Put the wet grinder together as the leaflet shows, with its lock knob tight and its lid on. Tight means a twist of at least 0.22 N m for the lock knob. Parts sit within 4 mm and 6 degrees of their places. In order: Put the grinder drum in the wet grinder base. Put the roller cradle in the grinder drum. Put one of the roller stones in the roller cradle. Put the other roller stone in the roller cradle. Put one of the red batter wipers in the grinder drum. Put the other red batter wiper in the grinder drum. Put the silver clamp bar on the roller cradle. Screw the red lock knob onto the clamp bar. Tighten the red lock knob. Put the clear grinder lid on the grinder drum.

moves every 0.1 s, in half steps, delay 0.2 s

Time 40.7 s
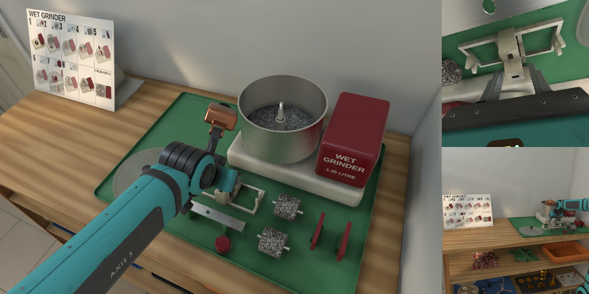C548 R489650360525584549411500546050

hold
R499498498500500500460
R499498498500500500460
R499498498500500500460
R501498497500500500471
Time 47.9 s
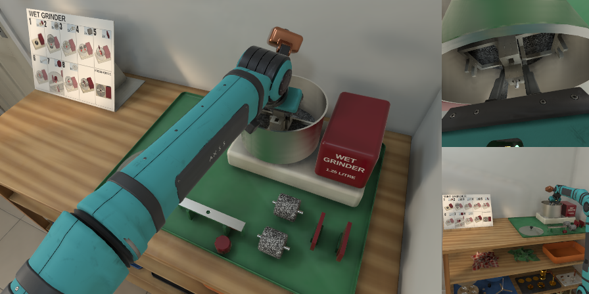C548 R526626392525584549411500546028

hold
hold
hold
R499500498500500500538
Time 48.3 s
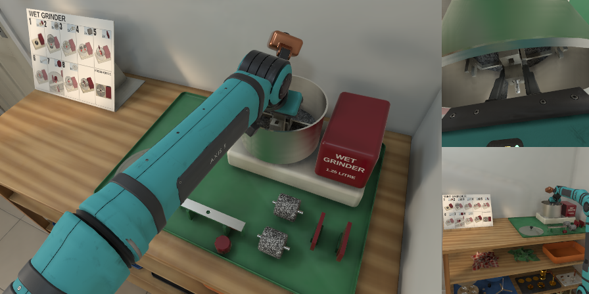C548 R526628392525584549411500546028

hold
hold
hold
hold
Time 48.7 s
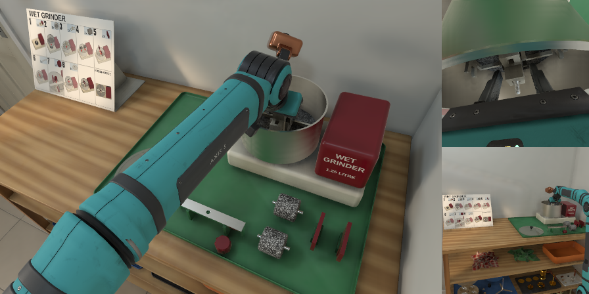C548 R526629392525584549411500546063

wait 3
R499478498
R500454496
R497420488
R493400471501504502500
R487406439501518509500
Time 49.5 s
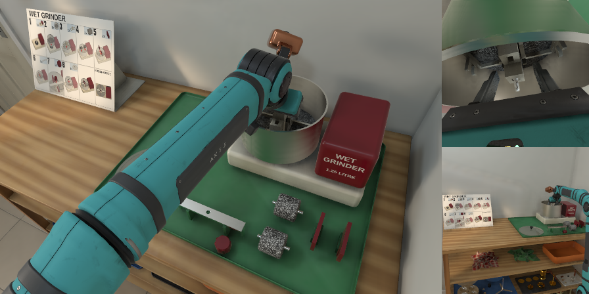C548 R526626392525584549411500546066

R482428409505534518500
R480460387506548527500
R478480381508556531500
R477496379506558532500
